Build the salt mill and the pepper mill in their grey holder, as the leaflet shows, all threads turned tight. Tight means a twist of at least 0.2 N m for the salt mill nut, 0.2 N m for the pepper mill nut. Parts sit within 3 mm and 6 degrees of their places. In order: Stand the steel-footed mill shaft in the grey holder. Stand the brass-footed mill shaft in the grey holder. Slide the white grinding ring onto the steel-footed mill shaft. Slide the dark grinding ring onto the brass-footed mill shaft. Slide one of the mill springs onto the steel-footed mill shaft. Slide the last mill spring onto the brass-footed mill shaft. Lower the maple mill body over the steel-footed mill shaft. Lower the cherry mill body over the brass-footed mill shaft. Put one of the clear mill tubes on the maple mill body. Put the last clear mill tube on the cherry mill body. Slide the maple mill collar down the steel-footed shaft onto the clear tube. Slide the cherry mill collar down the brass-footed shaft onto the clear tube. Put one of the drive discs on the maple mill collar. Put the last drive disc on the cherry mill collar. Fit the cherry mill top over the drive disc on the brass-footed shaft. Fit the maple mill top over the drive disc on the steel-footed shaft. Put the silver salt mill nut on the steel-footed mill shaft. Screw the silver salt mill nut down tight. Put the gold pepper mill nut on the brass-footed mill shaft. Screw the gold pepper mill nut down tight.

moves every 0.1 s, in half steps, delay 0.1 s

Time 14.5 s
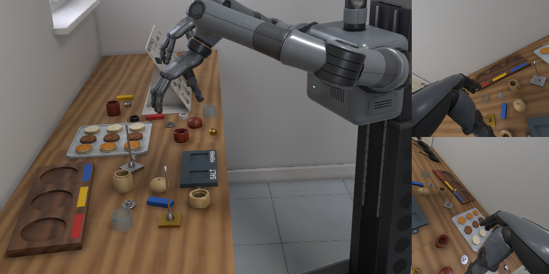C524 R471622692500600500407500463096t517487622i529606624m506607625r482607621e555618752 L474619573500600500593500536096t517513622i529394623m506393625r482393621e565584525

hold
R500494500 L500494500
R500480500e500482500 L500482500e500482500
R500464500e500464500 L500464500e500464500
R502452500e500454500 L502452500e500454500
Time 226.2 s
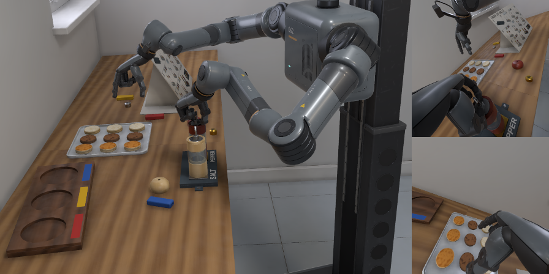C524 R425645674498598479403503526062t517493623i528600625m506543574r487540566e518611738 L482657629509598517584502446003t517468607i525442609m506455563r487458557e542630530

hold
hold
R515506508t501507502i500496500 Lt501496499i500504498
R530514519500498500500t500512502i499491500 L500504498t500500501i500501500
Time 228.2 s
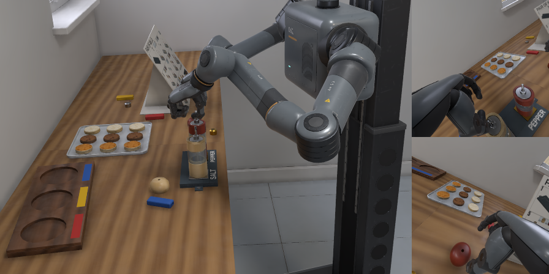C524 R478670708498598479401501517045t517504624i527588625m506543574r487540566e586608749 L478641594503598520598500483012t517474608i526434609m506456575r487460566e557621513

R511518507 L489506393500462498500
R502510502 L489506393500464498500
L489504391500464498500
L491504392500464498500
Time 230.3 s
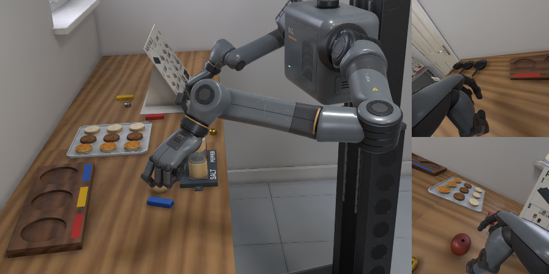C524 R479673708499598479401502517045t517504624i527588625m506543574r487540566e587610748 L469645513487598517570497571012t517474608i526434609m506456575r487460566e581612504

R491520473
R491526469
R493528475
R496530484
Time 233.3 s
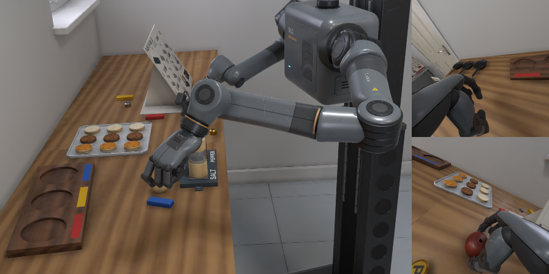C524 R477685701499598479401502517032t516511623i526576625m506544568r487541560e582620746 L469645513487598517571497571012t517474608i526434609m506456575r487460566e581612504

R500496500i499487498m500500497r500501498
R500490498
R498480496500498500500
R491470491500494500500m500501498r500501499
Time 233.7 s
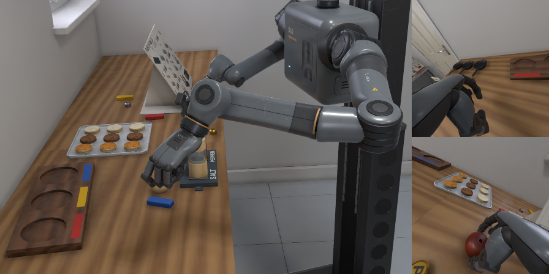C524 R477684701499598479401502516032t516512624i526576625m506544565r487541558e582619747 L469645513487598517571497571012t517474608i526434609m506456575r487460566e581612504

R479460474500486500500e462472520
R467454453500476500500
R453454439500468500500 L500500500
R448456429500464500500
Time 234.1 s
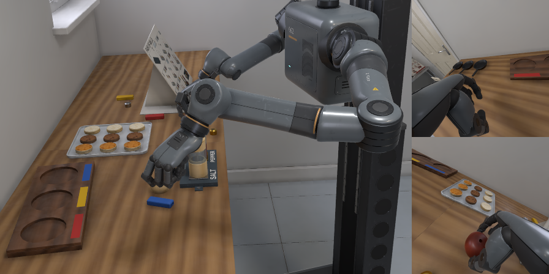C524 R472675694501598479400502503032t516512624i526576625m506545563r487542557e570614751 L469645513487598517571497571012t517474608i526434609m506456575r487460566e581612504

R446454425498462500500
R448454425498462500500
R448454425498462500500
R446454427498464500500
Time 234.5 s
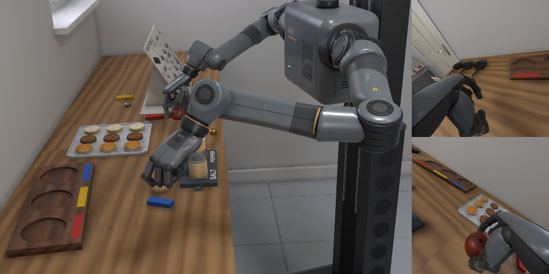C524 R461666678507598481403502475032t516512624i526576625m506545563r487542557e547605752 L469645513487598517571497571012t517474608i526434609m506456575r487460566e581612504

R446454427500462500500
R446454425500462500500
R446454425498462500500t504514499r500501499
R448454425498462500500
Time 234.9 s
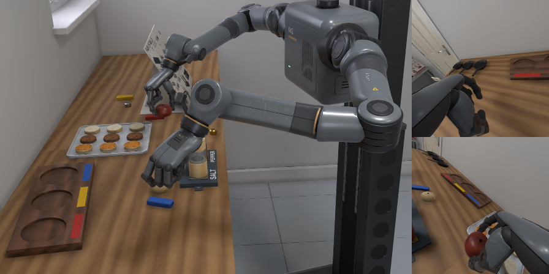C524 R449656663512598484413502450032t516512624i526576625m506545563r486542557e527606745 L469645513487598517571497571012t517474608i526434609m506456575r487460566e581612504

R450454425498462500500
R456454426498462500500
R479456432498462502500
R508462439500462502500
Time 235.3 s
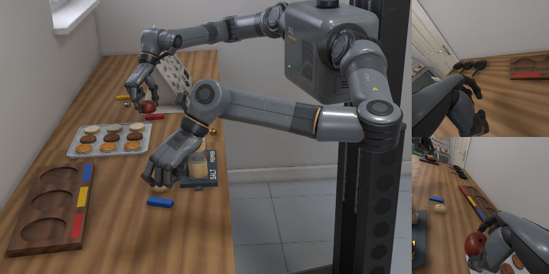C524 R439646647517598487431502427033t518511624i526576625m506545563r486543556e510611732 L469645513487598517571497571012t517474608i526434609m506456575r487460566e581612504

R543470451500464500500
R572472462498464500500
R587474465498464500500
R589476467500464500500t501514499
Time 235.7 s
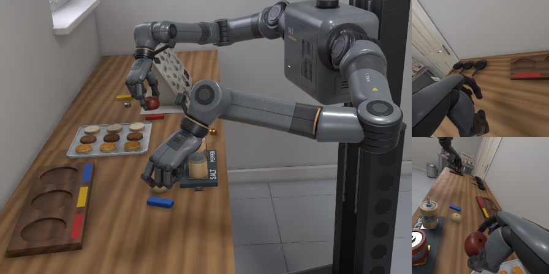C524 R450640637519598492454502411033t518511624i526576625m506545563r486543556e507611730 L469645513487598517571497571012t517474608i526434609m506456575r487460566e581612504

R589478465500464500500
R581482467500466500500
R562494475500474498500
R539506486500484498500
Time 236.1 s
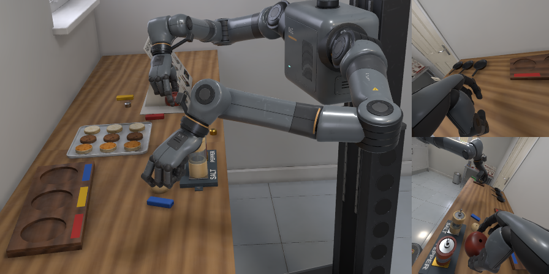C524 R468636630520598497478502402032t517512624i526576625m506545563r486543556e507611729 L469645513487598517571497571012t517474608i526434609m506456575r487460566e581612504

R517512494500492498500
R506512499
hold
R500502500
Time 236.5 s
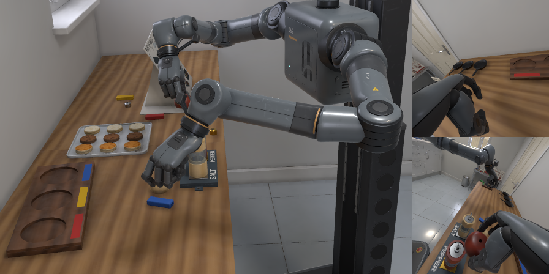C524 R472639629521598498483502401032t517512624i526576625m506545563r486543556e507613729 L469645513487598517571497571012t517474608i526434609m506456575r487460566e581612504

hold
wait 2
R508502499
R516504498
R524506499500500502500
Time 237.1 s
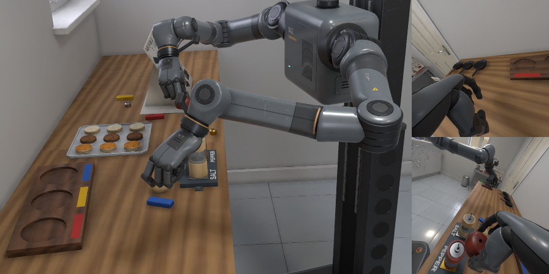C524 R473639628521598498483502401032t517512624i526576625m506545563r486543556e507613729 L469645513487598517571497571012t517474608i526434609m506456575r487460566e581612504

R528508499
R528510499
R526512499
R520514500
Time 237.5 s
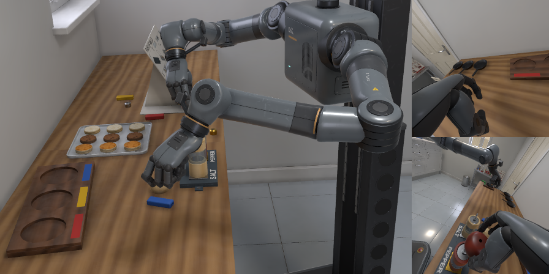C524 R479641628520598499483502401032t517512624i526576625m506545563r486543556e510613732 L469645513487598517571497571012t517474608i526434609m506456575r487460566e581612504

R512518501
R506520499
R502516500
R500512500
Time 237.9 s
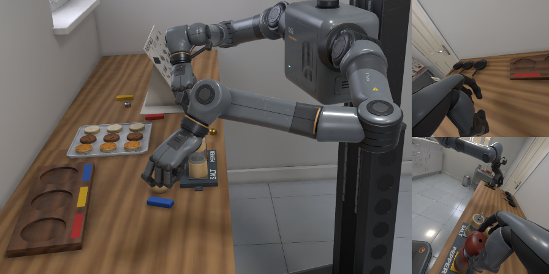C524 R481645628520598499483502401032t517512624i526576625m506545563r486543556e511614732 L469645513487598517571497571012t517474608i526434609m506456575r487460566e581612504

R498510500
R500508500
R500506500
hold
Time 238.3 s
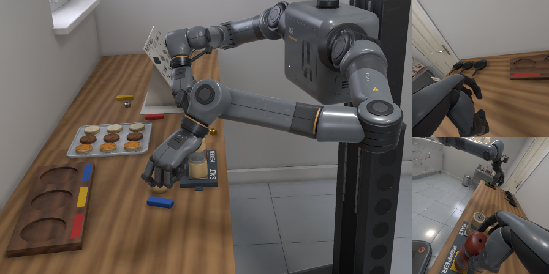C524 R481647628520598498483502401032t517512624i526576625m506545563r486543556e512615732 L469645513487598517571497571012t517474608i526434609m506456575r487460566e581612504

hold
hold
R500506500
R500512500
R500516500
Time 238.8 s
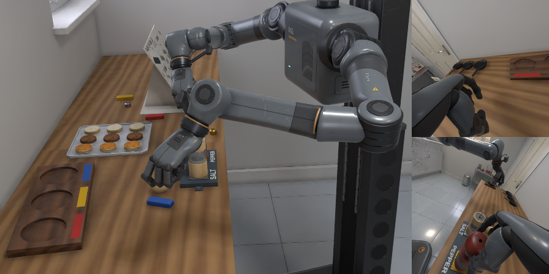C524 R481649628520598498483502401032t517512624i526576625m506545563r486543556e512616732 L469645513487598517571497571012t517474608i526434609m506456575r487460566e581612504

R500516500
R500514500
R500512500
R500510500
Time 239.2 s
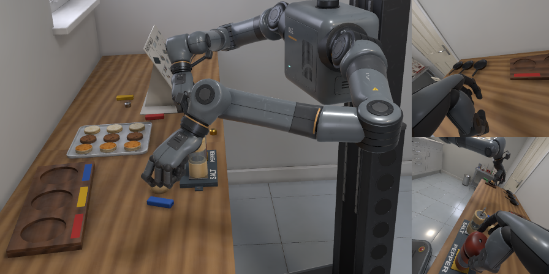C524 R481651628520598498483502401032t517512624i526576625m506545563r486543556e513617732 L469645513487598517571497571012t517474608i526434609m506456575r487460566e581612504

R500506500
hold
hold
Lt500501501i500499502
Lt500506507i501491510
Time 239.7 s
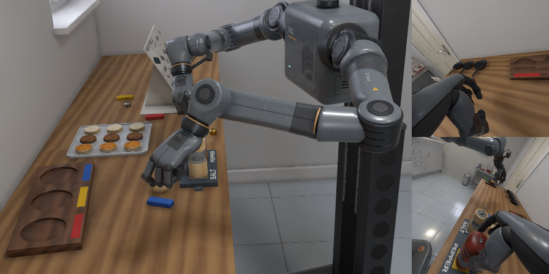C524 R481652628520598499483502401032t517511624i526576625m506545563r486543556e513617732 L469645513487598517571497571012t517474608i526434610m506456575r487460566e581612504

Lt500519515i502476516
Lt500532513i503469512
Lt500528507i502475504
Lt500520500
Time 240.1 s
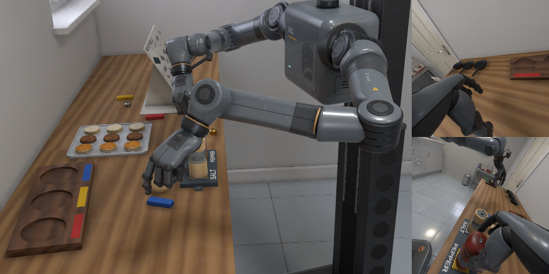C524 R481652628520598499483502401032t517511624i526576625m506545563r486543556e513617732 L469645513487598517571497571058t517503623i528401625m506456575r487460566e581612504

Rt503514499 Li500493499
Lt500505499
hold
hold
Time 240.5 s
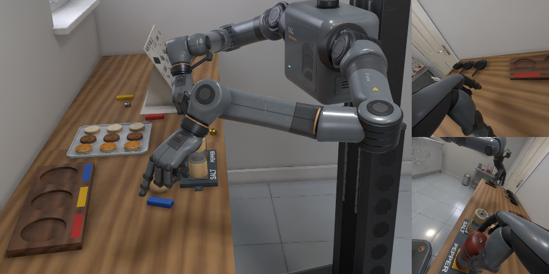C524 R481652628520598499483502401033t517511624i526576625m506545563r486543556e513617732 L469645513487598517571497571070t517513622i529396624m506456575r487460566e581612504

L500500502i500501500
R500502500t501506500i499494499 L497504510500506500500t500494502i499506501
R500504500t500499500i500501500 L492510523500514500500t500489502i499511501
L488516539500524500500t500488501i499509499
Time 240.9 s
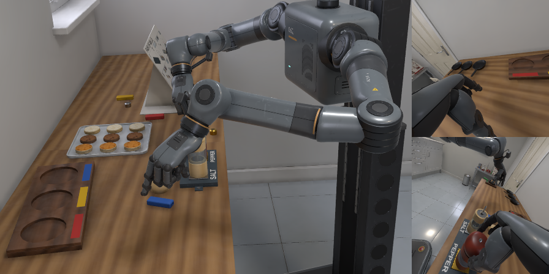C524 R481652628520598499483502401034t517510624i526577625m506545563r486543556e513617732 L468646515488598517574497567061t517508623i528404627m506456575r487460566e581612504

R500502500t500499500i500502500 L483522552500532500500t500489500
Rt500498500i500502500 L482522558500534500500t500499500i500496499
Rt500497500i500503500 L482524562500536500500t500491500i500505500m500500499r500500499e481510506
R496492500t500492500i501510500m500499505r500498504 L482524562500536500500t500498500i500503500m500499500r500500501e479510506
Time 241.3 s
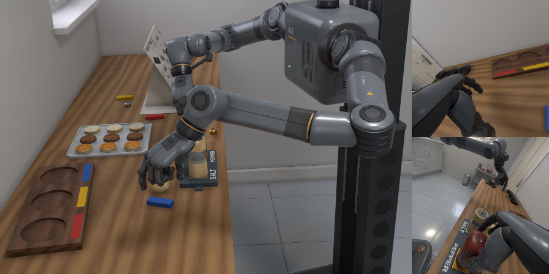C524 R481653628520598499483502401038t517508624i527579625m506545563r486543556e513617732 L465651527493598519588497547050t517499624i528408625m506456575r487460566e577615505

R488484501t500495500m500500506r500497506 L482524560500536502500t500492500i499509500m500500499r500500499e477514508
R468476501t500498500m500501507r500498507 L482524560500536502500t500501500i500499500m500500501r500500501e477514508
R452472503502502500500m500500506r500499506 L480524560500536500500
R445474512502510500500m500499505r500500504 L480524560502536500500i500497500
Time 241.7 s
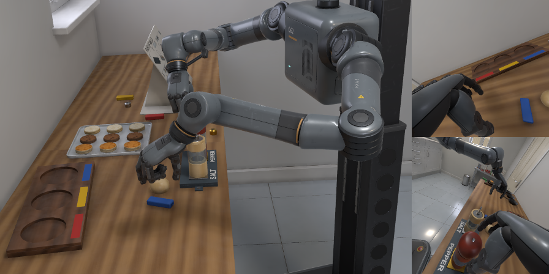C524 R475648629520598499483503402046t517504624i527588625m506544571r487540564e510616730 L461656541498598520598497521044t517495624i527412625m506456575r487460567e572618507

R446478520500520500500r500500503 L480524562502538502500
R453486531500528500500m500500502 L483524564500538502500
R462492538500534500500 L484524562500536500500
R464496540498538502500 L484522562500536500500
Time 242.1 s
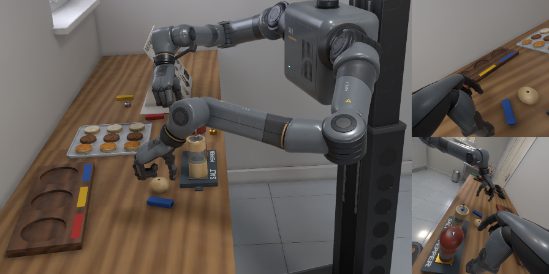C524 R464645634520598495464503407046t517504624i527588625m506544575r487540566e511613733 L457662554504598521600497493045t517496624i527411625m506456575r487460567e564621510

R462498540500540502500 L482524562500536502500
R462498540500540500500 L482524562500536502500
R464496540500538500500 L482524560500536500500
R464496540500538500500 L482524558500534500500
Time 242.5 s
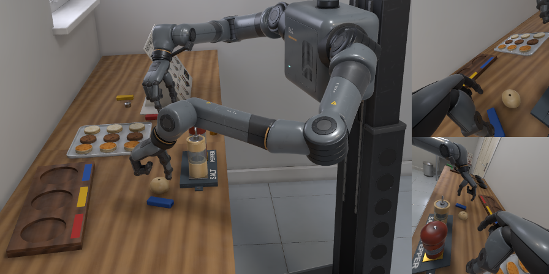C524 R456644643517598489438502421046t517504624i527588625m506544575r487540566e517610738 L454667568509598519594498466045t517496624i527411625m506456575r487460567e555624516

R464496540500538500500 L484524554500530500500
R464496538500538502500 L490520539500522502500
R464496538500538502500 L494518523502514502500
R464496538500538500500 L497514508502506500500
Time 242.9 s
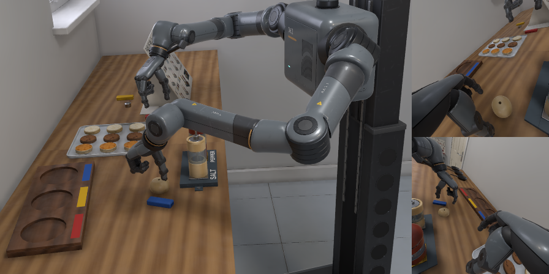C524 R448643651513598484419502442046t517504624i527588625m506544575r487540566e520607741 L451672576512598517587498450045t517496624i527411625m506456575r487460567e549625521

R464496538500538500500 L500508502
R462498540500538500500
R462498540502538500500
R464496540502538500500
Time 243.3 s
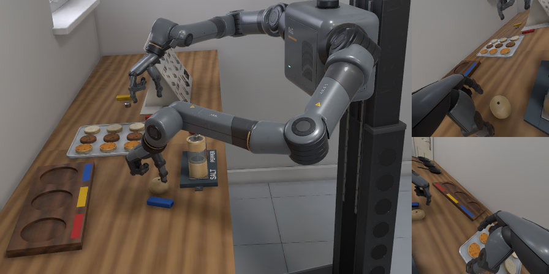C524 R439643660509598481405502467046t517504624i527588625m506544575r487540566e521606742 L451673577512598517586498449045t517496624i527411625m506456575r487460567e548626521

R464496538500538502500
R464496538500538502500
R466496538500538500500
R466496536500538500500
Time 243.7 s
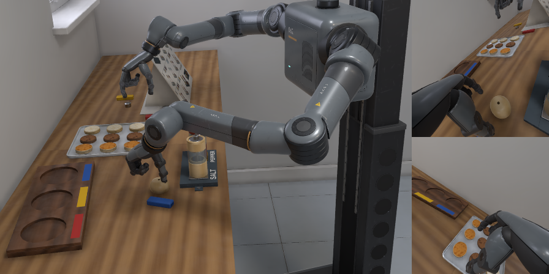C524 R431642668503598479400502496046t517504624i527588625m506544575r487540566e521607742 L451673577512598517586498450045t517496624i527411625m506456575r487460567e548626521

R467496534500534502500
R476498525502526500500
R486498516502516500500
R493498507500508500500
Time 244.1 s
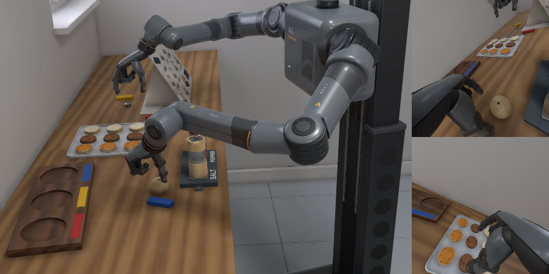C524 R426641674499598479401502516046t517504624i527588625m506544575r487540566e519608740 L451673577512598517586498450045t517496624i527411625m506456575r487460567e548626521

R498500502
hold
hold
L503506510
L508512519
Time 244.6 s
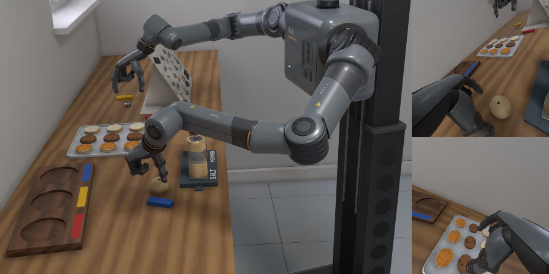C524 R425641674498598479401502517046t517504624i527588625m506544575r487540566e519608740 L451673577512598517586498450045t517496624i527411625m506456575r487460567e548626521

L515520531
L518524534
L513528527
L506528515
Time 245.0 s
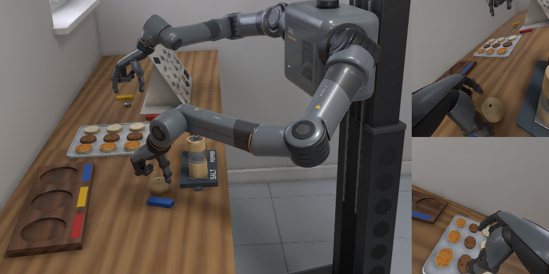C524 R425641674498598479401502517046t517504624i527588625m506544575r487540566e519608740 L454678584512598517586498450045t517496624i527411625m506456575r487460567e549629523

L503532508
L502530502
L502522500
L502514500
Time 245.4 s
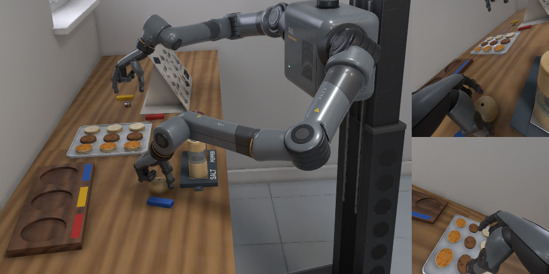C524 R425641674499598479401502516046t517504624i527588625m506544575r487540566e519608740 L455684585512598518586498450045t517496624i527411625m506456575r487460567e550632524

L500508500
hold
hold
hold
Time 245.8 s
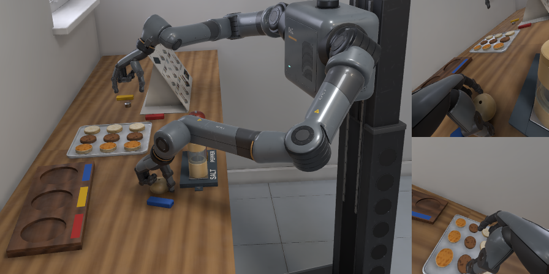C524 R425641674499598479401502516046t517504624i527588625m506544575r487540566e519608740 L455685585512598517586498450045t517496624i527411625m506456575r487460567e550632524

Lt500497500i500504500
hold
Li500504500
Lt500498500i500504500
Lt500498500i500504500
Lt500498500i500504500
Lt500498500i500505500
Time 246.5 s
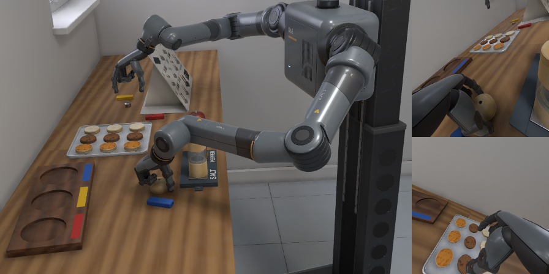C524 R425641674499598479401502516046t517504624i527588625m506544575r487540566e519608740 L455685585512598517586498450038t517492624i527419625m506456575r487460567e550632524

Lt500498500i500505500
Lt500498500i500505500
Lt500497500i500505500
Lt500499500i500503500
Lt500494500i499507499m500500498r500500498
Lt500489499i499511498m500500497r500500497
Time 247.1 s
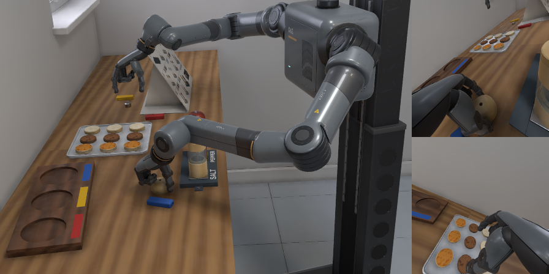C524 R425641674499598479401502516046t517504624i527588625m506544575r487540566e519608740 L455685585512598517586498450034t517491624i526423625m506456575r487460567e550632524

Lt501487499i499512497
Lt502485498i499514497m500500497r500500497
Lm500500497r500500497
Lm500500497r500500497
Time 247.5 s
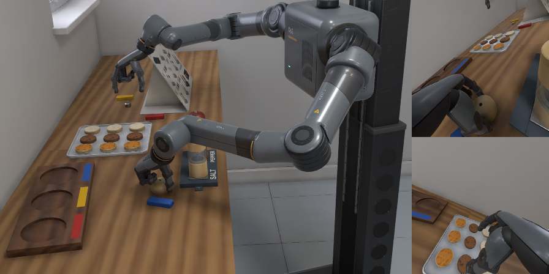C524 R425641674499598479401502516046t517504624i527588625m506544575r487540566e519608740 L455685585512598517586498450032t516489624i526425625m506456571r487460563e550632524

Lt502486499m500500497r500500497
hold
L502496500m500500497r500499497
L502492500
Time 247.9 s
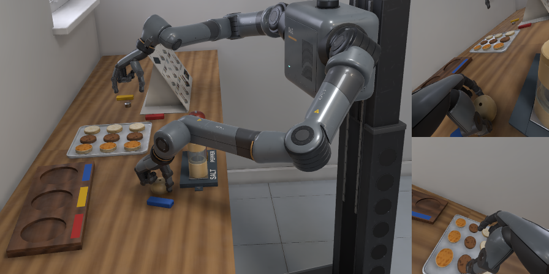C524 R425641674499598479401502516046t517504624i527588625m506544575r487540566e519608740 L455685585512598517586498450032t516489623i526425625m506456568r487460560e550632524

L500482500m500500497r500499498
L500466500
L504444502e496474484
L510422503t503486499m500499498r500499499
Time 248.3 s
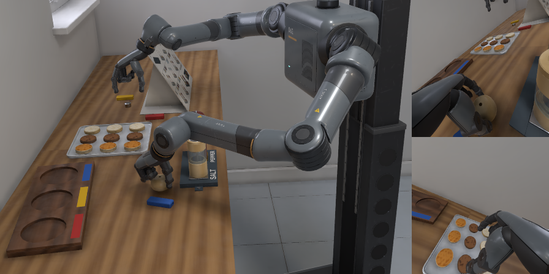C524 R425641674499598479401502516046t517504624i527588625m506544575r487540566e519608740 L455680585512598517586498450032t516489623i526425625m506456565r487459557e550629522

L525410507
L542406514
L552404517
L556404516
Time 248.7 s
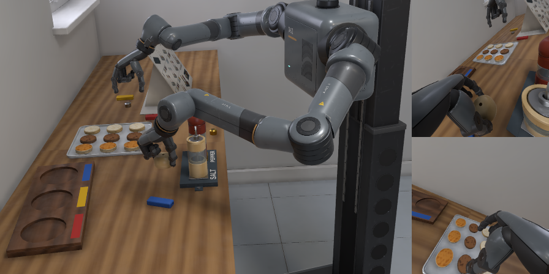C524 R425641674499598479401502516046t517504624i527588625m506544575r487540566e519608740 L461660587512598517586499450033t516489623i526425625m506455563r486458557e552623517

L554406516
L554410516
L548430515
L533456511
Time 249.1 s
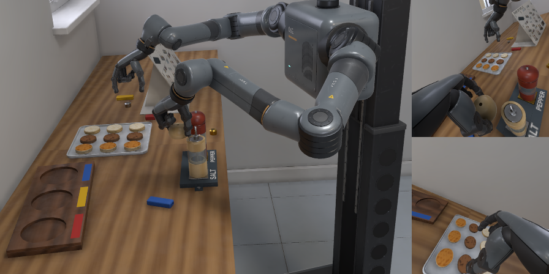C524 R425641674499598479401502516046t517504624i527588625m506544575r487540566e519608740 L473641590511598517586499450033t516489623i526425625m506455563r486458557e555616512

L519482506
L506502501
L500508500
hold
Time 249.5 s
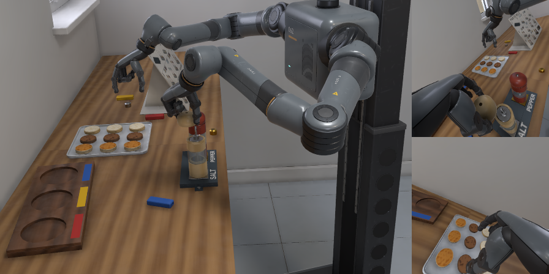C524 R425641674499598479401502516046t517504624i527588625m506544575r487540566e519608740 L477638591512598517586498450033t516489623i526425625m506455563r486458557e556616512

hold
L502500500
hold
hold
